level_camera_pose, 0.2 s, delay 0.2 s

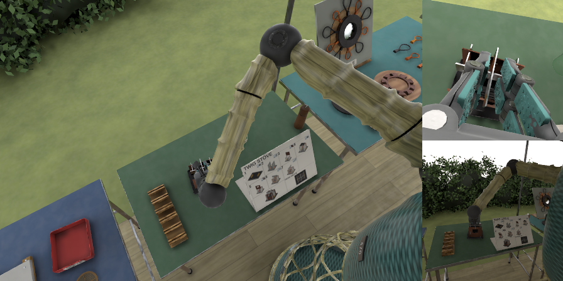R -98 914 435, -21 68 70, 96 0 29, 18. Base. Camera 1042, -6 85 53, 100 7 0
R476729359479568570596500529018 B500500500

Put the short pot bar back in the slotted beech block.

R476728359479568570596500529000
